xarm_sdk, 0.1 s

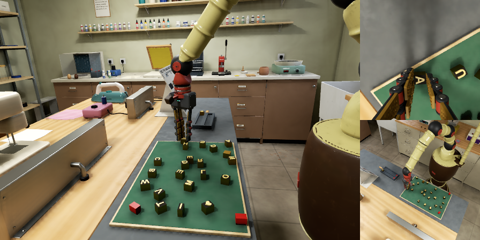R 626 -4 45, 0 0 -100, -99 17 0, 23. Base. Camera 246 771 400, 43 -84 -32, -89 -45 -4
arm.set_servo_cartesian([626.3, -4.5, 44.5, 179.7, 0.0, -99.9])
arm.set_gripper_position(151)
base.move(0.0, 0.0, 0.0)

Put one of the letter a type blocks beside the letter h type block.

arm.set_servo_cartesian([626.9, -4.4, 51.7, 179.7, 0.0, -99.9])
arm.set_gripper_position(113)
base.move(0.3, -0.2, 0.0)
